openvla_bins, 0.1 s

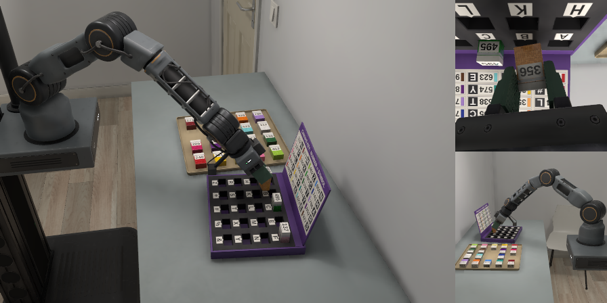R 93 58 1129, 58 64 50, -21 -47 85, 33. Base. Camera 804, 2 -81 -59

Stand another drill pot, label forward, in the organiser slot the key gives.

131 131 129 136 138 127 80 128 128 128
